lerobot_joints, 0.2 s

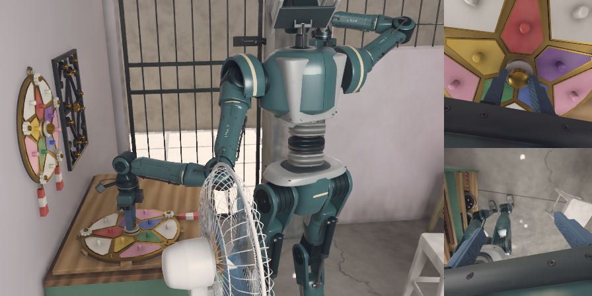R joints -2 113 32 128 -54 97 -132, 285 -304 455, 0 0 -100, 0 -100 0, 110. L joints -37 24 60 98 -137 95 15, 85 601 62, -1 0 -100, 88 -47 -1, 36. Torso joints 491. Base. Camera -1118 867 753, 84 -42 -34, -45 -89 -1
{"right_j1.pos": -2.5, "right_j2.pos": 112.6, "right_j3.pos": 32.4, "right_j4.pos": 128.0, "right_j5.pos": -53.9, "right_j6.pos": 97.2, "right_j7.pos": -132.5, "right_grip.pos": 100, "left_j1.pos": -37.0, "left_j2.pos": 24.1, "left_j3.pos": 60.3, "left_j4.pos": 97.7, "left_j5.pos": -136.9, "left_j6.pos": 94.9, "left_j7.pos": 14.6, "left_grip.pos": 33, "t1.pos": 491.0, "forward.pos": 0.0, "left.pos": 0.0, "turn_left.pos": 0.0}

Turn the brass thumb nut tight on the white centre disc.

{"right_j1.pos": -2.5, "right_j2.pos": 112.5, "right_j3.pos": 32.4, "right_j4.pos": 128.1, "right_j5.pos": -54.0, "right_j6.pos": 97.1, "right_j7.pos": -132.5, "right_grip.pos": 100, "left_j1.pos": -36.2, "left_j2.pos": 23.4, "left_j3.pos": 60.6, "left_j4.pos": 98.0, "left_j5.pos": -138.2, "left_j6.pos": 95.3, "left_j7.pos": 40.9, "left_grip.pos": 33, "t1.pos": 491.3, "forward.pos": 0.1, "left.pos": 0.0, "turn_left.pos": 0.0}
